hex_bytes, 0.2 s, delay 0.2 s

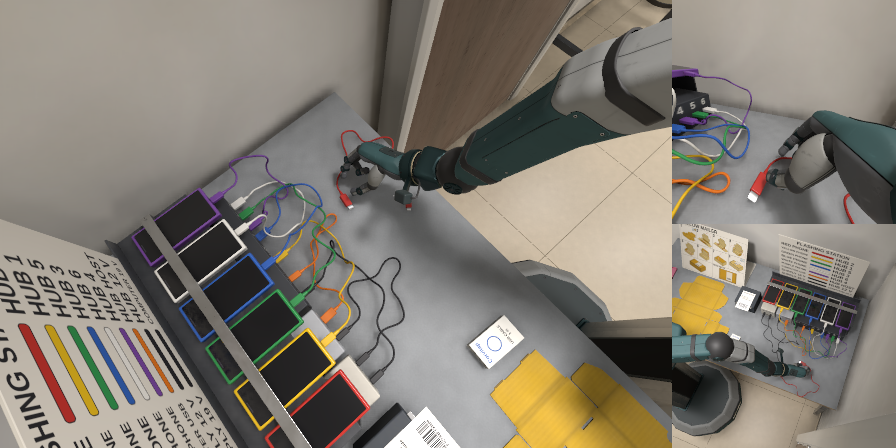R -4 673 311, -55 81 -19, -49 -13 86, 15, tips 15 26 124, 15 68 126, 6 44 74. Base. Camera 719, -5 95 31, 100 5 0

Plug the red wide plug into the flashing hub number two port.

8307FB7FF80268D5CAD9E800800800800800800800800800800800800
